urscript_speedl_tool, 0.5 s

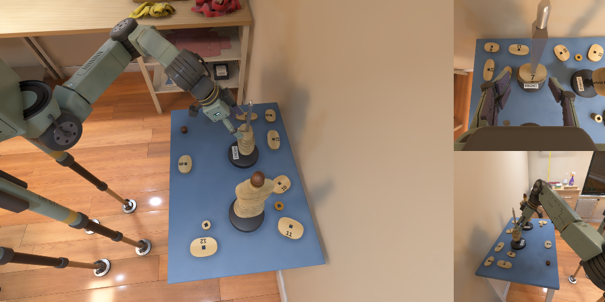R 38 546 419, 52 85 5, 9 0 -100, 73. Base. Camera 1518, 1 86 51, 100 -1 0

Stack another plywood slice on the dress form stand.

speedl(in_tool([0.010, -0.178, -0.062, -0.01, -0.01, 0.00]), a=5)
rq_move(77)
set_base([0.000, 0.000, 0.000])
